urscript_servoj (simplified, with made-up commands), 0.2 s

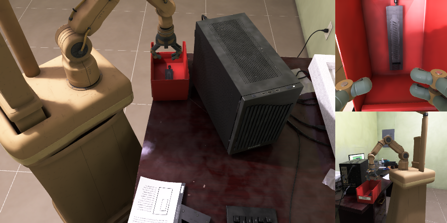R joints 7 43 99 -11 44 21, 392 -38 151, 1 0 -100, 77 -64 1, 39, tips 0 -27 109, 10 26 110, -10 26 110. Torso joints 499. Camera -209 -744 958, 41 48 -78, 75 -66 -1
servoj([0.1173, 0.7551, 1.7239, -0.1948, 0.7599, 0.3744])
rq_move(161)
set_thumb([0.000, -0.027, 0.109])
set_index([0.010, 0.026, 0.110])
set_middle([-0.010, 0.026, 0.110])
set_torso([0.499])

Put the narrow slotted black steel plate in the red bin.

servoj([0.1163, 0.5813, 1.8021, -0.2299, 0.8824, 0.3417])
rq_move(95)
set_thumb([0.000, -0.044, 0.122])
set_index([0.010, 0.040, 0.122])
set_middle([-0.010, 0.040, 0.122])
